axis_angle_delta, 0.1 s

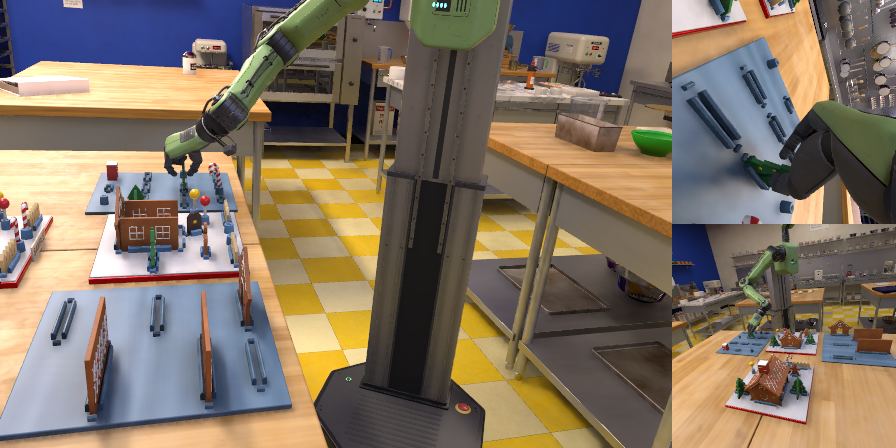R 230 -583 58, -48 -31 -82, 54 -84 0, 11, tips 15 29 124, 15 66 126, 6 44 74, -10 40 66. Base. Camera 1398 145 471, -90 -25 -36, -30 95 8

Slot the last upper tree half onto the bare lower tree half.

position: 0.1 0.1 -1.4; rotation: 0.66 -0.71 -0.23 2.1; gripper: 1.1; thumb: 0.0 0.0 0.0; index: 0.0 0.0 -0.1; middle: 0.0 0.0 0.0; ring: 0.0 0.0 0.0
base: 0.0 0.0 0.0
